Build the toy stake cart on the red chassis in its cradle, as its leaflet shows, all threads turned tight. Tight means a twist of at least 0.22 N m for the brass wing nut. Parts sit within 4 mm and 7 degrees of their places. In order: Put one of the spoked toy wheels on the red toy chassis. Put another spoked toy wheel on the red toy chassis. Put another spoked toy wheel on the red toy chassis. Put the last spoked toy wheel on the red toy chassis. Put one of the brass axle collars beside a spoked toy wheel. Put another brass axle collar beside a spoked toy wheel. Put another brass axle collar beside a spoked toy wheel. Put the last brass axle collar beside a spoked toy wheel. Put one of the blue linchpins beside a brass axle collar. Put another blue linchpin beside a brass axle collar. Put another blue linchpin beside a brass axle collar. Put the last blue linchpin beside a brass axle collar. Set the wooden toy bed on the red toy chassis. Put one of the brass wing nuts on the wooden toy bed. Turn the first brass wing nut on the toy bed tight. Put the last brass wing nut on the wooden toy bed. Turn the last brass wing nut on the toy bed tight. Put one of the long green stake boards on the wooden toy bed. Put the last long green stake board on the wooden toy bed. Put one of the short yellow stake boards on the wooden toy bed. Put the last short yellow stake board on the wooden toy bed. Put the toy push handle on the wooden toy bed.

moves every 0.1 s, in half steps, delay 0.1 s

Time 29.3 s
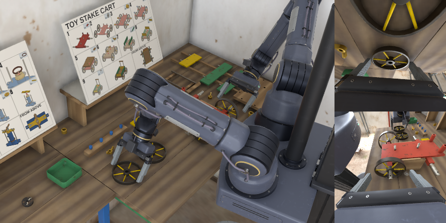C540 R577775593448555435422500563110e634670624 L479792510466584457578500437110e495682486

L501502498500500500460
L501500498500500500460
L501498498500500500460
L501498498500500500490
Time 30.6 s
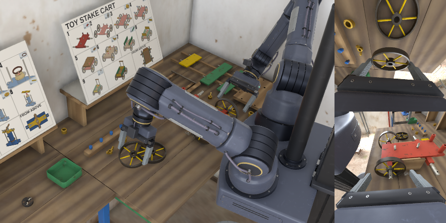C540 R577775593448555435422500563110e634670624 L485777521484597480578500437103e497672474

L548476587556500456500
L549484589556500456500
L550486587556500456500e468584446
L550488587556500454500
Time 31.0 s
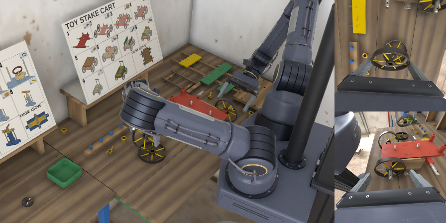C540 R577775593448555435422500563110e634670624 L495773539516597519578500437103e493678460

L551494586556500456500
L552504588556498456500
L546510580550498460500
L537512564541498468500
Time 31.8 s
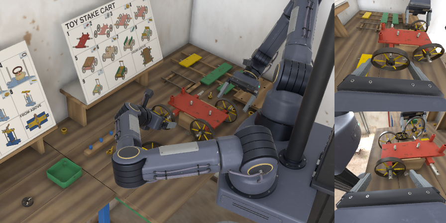C540 R577775593448555435422500563110e634670624 L510774566552556565578500437103e487722452

hold
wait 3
L503508499
L504518499
L506526502501500498500
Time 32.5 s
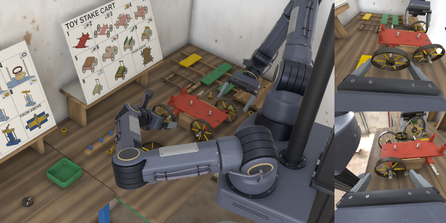C540 R577775593448555435422500563110e634670624 L510775566552555565578500437103e487724452

L506528502
L510520508
L513508511
L516500516e500508519
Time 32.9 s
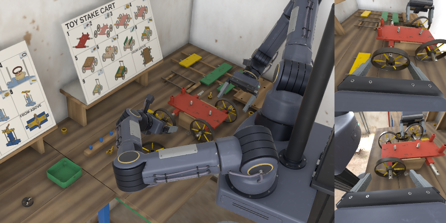C540 R577775593448555435422500563110e634670624 L512780568553554565578500437103e488728454

L519498519
L523498525
L527500526
L524500523
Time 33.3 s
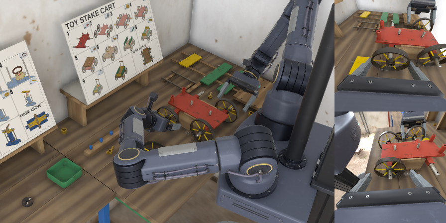C540 R577775593448555435422500563110e634670624 L515781572553554565578500437103e488728458

L521500520
L515500512
L509500505
L506500502
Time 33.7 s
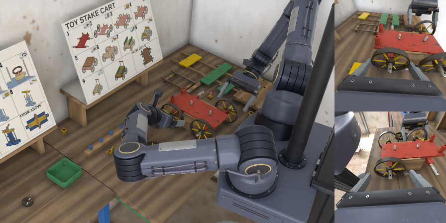C540 R577775593448555435422500563110e634670624 L519781577553554565578500437103e487728463

hold
hold
hold
L501498498
hold
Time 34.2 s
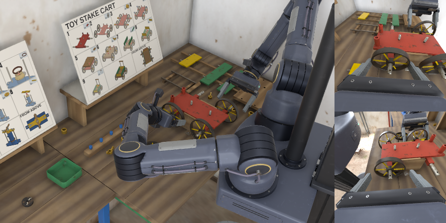C540 R577775593448555435422500563110e634670624 L519781577553554565578500437103e487728463

hold
hold
L501498498500500500510
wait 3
R501498498
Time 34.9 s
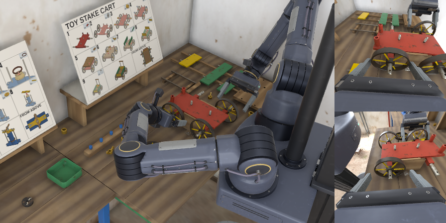C540 R577775593448555435422500563110e634670624 L519781577553555565578499437110e487727464

R499482497503500499500 L495494490
R496464494506500494500 L488486481
R483442483515500488500 L478474460497496501500
R469430474523500483500 L470468441490492503500
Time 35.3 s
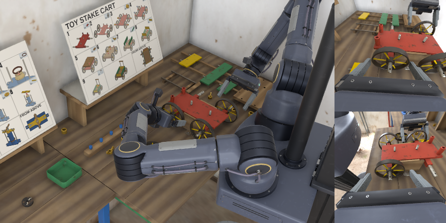C540 R576772593448557436422500563110e633666622 L518780576553554565578499437110e487727462

R452436462529500476500 L463468419482484504500
R437450450533500473500 L460468403473476505500
R430472446533500473500 L461470399468472506500
R432488446530500475500e448472467 L466474403468472506500
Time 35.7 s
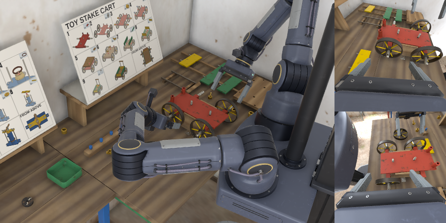C540 R568761587457573447422500563110e625646605 L512774563546562564583496444110e487710449

R432496451527500478500e440486483 L470478411471474505500
R434500452526500480500e426492487 L471478414471476505500
R436502452526500481500e414494480 L472478416473476505500
R434502452526502480500e401494469 L470476411471476505500
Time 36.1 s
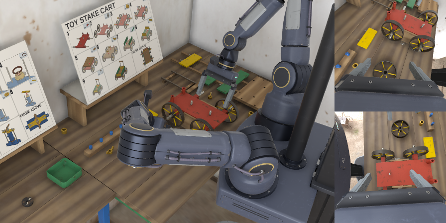C540 R552759575474591466422501562110e612641599 L504768541529578555593488466110e493687440

R431502448527502478500e392498458 L469474407471474505500e550420473
R427502447529502476500e385502441 L467474401468472506500e555422477
R422502443532500475500e378506419 L465472394466470507500
R421500441534500476500 L464468390464470506500
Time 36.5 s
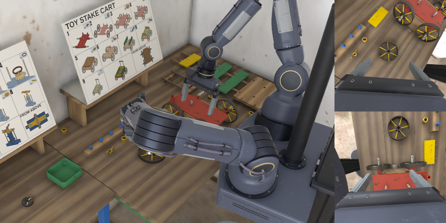C540 R537759565489598485422501562110e590641591 L497763522517589542598487488110e504669433

R421500441534500476500 L465468388464470506500
R421504441534500476500 L466468391464470506500
R422510443533500473500 L468470393466470505500
R424526444535500474500 L470472405469474504500
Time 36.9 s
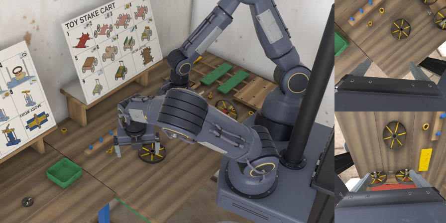C540 R520760553507599509422500563110e566646572 L489757499505598520599492513110e518654432

R431542450535500474500 L478476422475480504500
R444562459529500476500 L486482449482486504500
R459578471526500480500 L492488468489490502500
R476576483520500486500 L496494486493496502500
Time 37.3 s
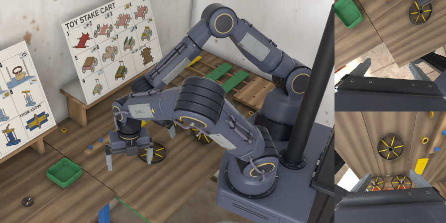C540 R506768542526591532422501563110e545666551 L484752482500600503596499529110e525648433

R487566489513500492500
R494546498508498496500
R500530500503498497500 L504498501500500500500
R500514500
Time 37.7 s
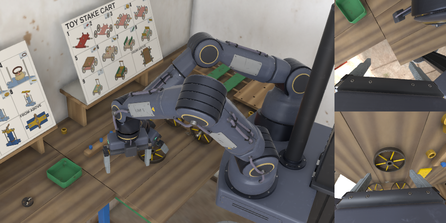C540 R502782539534584542422500563110e537684541 L483752480500600500595500531110e526647433

R502504501
R502500501
hold
hold
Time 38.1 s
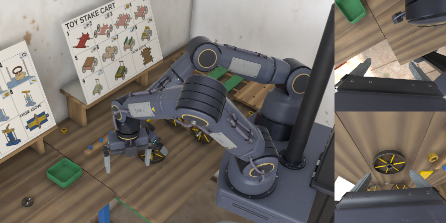C540 R501784539534584542422500562110e537686541 L483752480500600500595500531110e526647433

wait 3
R503498503 L505498504
hold
hold
R504498501
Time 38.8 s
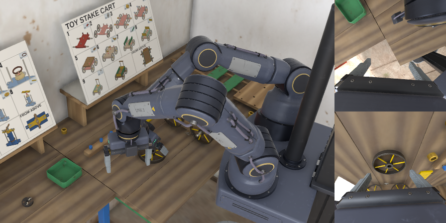C540 R502784539534584542422500562110e537685541 L483752480500600500595500531110e526647433

hold
R504500501
R503508499
R503516499
R502524501502500501500
R502528501
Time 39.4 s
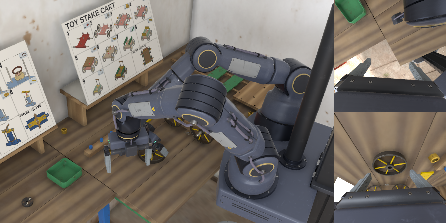C540 R502785539534584542422500562110e536687541 L483752480500600500595500531110e526647433

R503526499
R502518501
R504512501
R504508501500500500460
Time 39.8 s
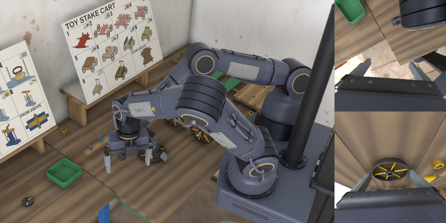C540 R502791539534584543422500562110e535691540 L483752480500600500595500531110e526647433

R502502501500500500460
R502498501500500500460
R502498501
R502498501500500500490
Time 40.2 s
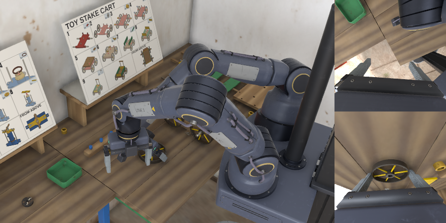C540 R502792539534584543422500562103e535692539 L483752480500600500595500531110e526647433

R502498501500500500490
R502496501500500500490
R502484501
R502466501
R504440501497500503500
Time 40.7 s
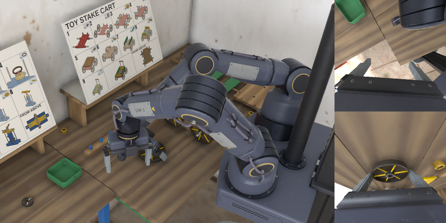C540 R502791539534584543422500562103e535691540 L483752480500600500595500531110e526647433

R506418502494500504500
R505396504492500506500
R506390506492500506500 L501500504499502502460
R507386511491502507500 L488504515496514505460
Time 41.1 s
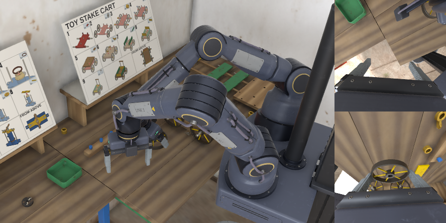C540 R502773540531587539422500562103e540677543 L483752481500600500595500531110e526647433

R513386517488502511500 L476510527493528513460e467520510
R523398536480500514500 L461518544491542520460
R536414553474500519500 L449524556486554527460
R547438572471500524500 L441524564486560529460
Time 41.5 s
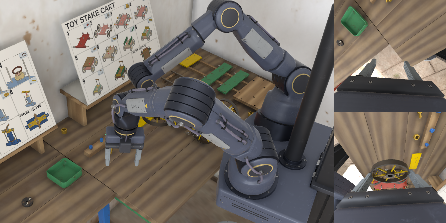C540 R505751545523593529422500563103e551658553 L476755487489599496599511508072e520650435

R552460580470500525500 L441524566486562529500
R557478586468500525500 L441524566485562531500
R558488588468500525500 L440526568485562531500
R560494589467500527500 L439524570485564531500e457538544
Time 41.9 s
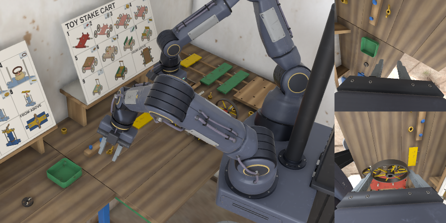C540 R516744562505600507422500562103e573643575 L464760501467594495588529463039e509657445

R560494589467500527500 L439524570485564531500e460542541
R558494588468502525500 L442524569487562531500e465540539
R558494588468500525500 L441524571487564531500e467540539
R560494589467500527500 L441524571485564531500e468542536
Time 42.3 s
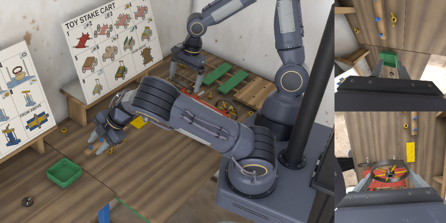C540 R528743580486598483422500563103e596639590 L451766516447585506555539426039e501665454

R560494589467500527500 L443524571485562531500e470546532
R557494590467500527500 L443524571487562531500
R557498590467500527500 L443522571487564531500
R557514586467500527500 L446522570486564529500
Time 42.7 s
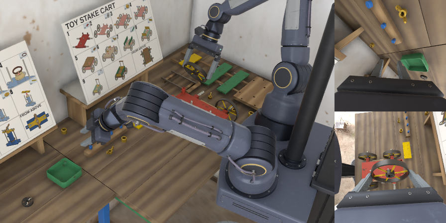C540 R540742599468586461422500563103e613640598 L439771531437574524507537407039e495674462

R554532581468498525500 L448524571486562529500
R546556567471498524500 L448524571485562531500
R538576554475500523500 L448526569485564531500
R527590537479500518500 L451524568486562529500e477584511
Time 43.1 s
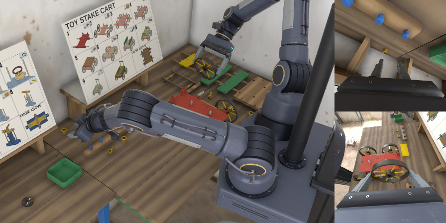C540 R550751615454568443422500562103e617651612 L428777547438564545459522412039e490685467

R520594526483500513500 L452524564488560528500e481586510
R510582514488500511500 L461518552489550524500e488570521
R506564506494502506500 L470512538491538518500
R504542501497500503500 L481506523495526513500
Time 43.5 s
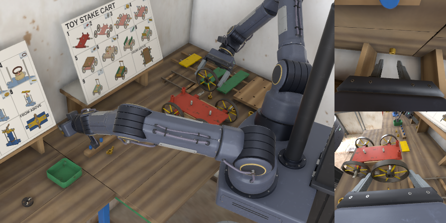C540 R554770621448556435422500563103e618671627 L419782560448559562426505433039e487699472

R503522499497500501500 L489502513499516508500
R501508496
hold
R501498498 L501498498500500500500
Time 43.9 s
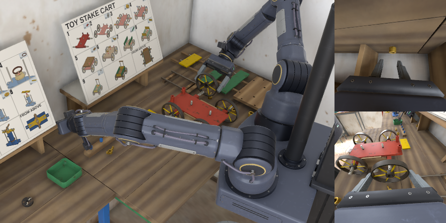C540 R554774621448555435422500563103e618677630 L416783563452558566419500441039e487704475

hold
hold
L501500496
hold
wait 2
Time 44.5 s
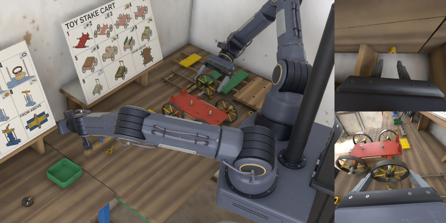C540 R554774621448555435422500563103e618677630 L416783563452558566419500441039e487704475

hold
L499498496
R501496496
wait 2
R501500498
R499506496
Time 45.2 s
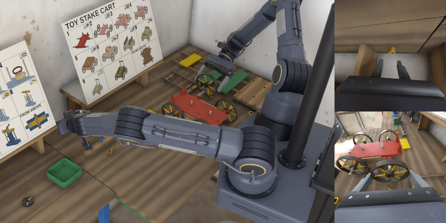C540 R554774621448555435422500563103e618677630 L416783562452558566419500441039e487704475

R500514494
R499522491
R495526490
R493518485
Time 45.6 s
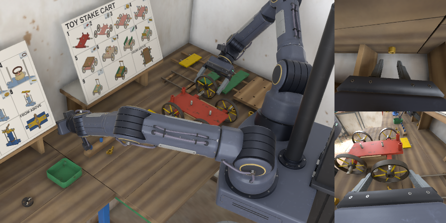C540 R554777620448555435422500563103e618679631 L416783562452558566419500441039e487704475

R489506483
R486498480 L501498496
R483498475
R481498470
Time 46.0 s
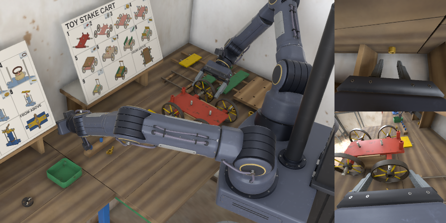C540 R551780617448555435422500563103e616681632 L416783562452558566419500441039e487704475

R479496469
R480496472
R485498476
R490498481499500502500
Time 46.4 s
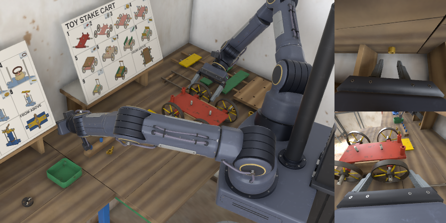C540 R547780611448555435422500563103e615681632 L416783562452558566419500441039e487704475

R495496490
hold
R499496496
hold
hold
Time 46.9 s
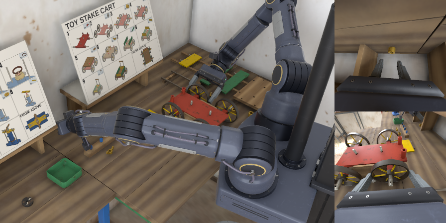C540 R545780609447555435422500563103e614681632 L416783562452558566419500441039e487704475

R499498496500500500510 L501506496
L501516496
L499526496
L498530495
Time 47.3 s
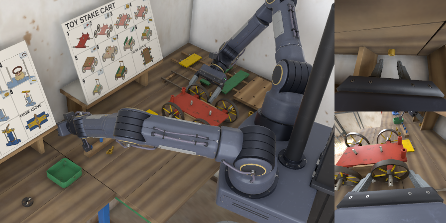C540 R545780609447555435422500563103e614681632 L416785562452558566419500441039e487706475

L500528494
L500522494e499522502
L501514496e501512504
L501506498500500500461e500508506
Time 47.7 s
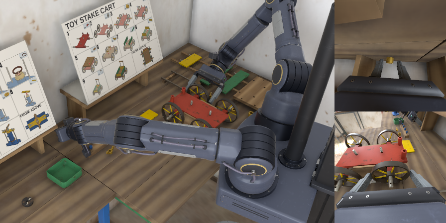C540 R545780609447555435422500563110e614681632 L416791561452558566419500441039e487711474

R503500499 Le501504504
L501498498
hold
hold
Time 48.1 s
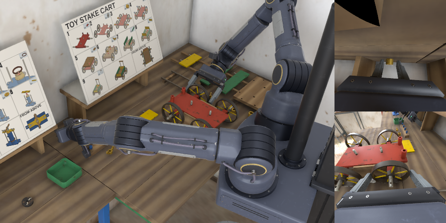C540 R545780609447555435422500563110e614681632 L416791561452558566419500441028e487712475

hold
L503496499
L503486499
R503496499 L505472498
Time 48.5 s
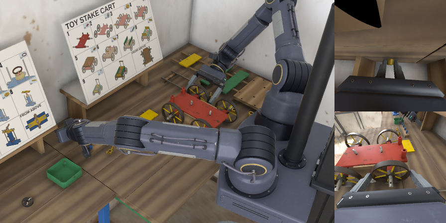C540 R545780609447555435422500563110e614681632 L416791561452558566419500441020e487712475

R508490507 L518456491
R518484515501500498460 L539448484501498498500
R535480521502506488460 L568450475499496496500
R548482521506516477460 L593458469501494492500e503462425
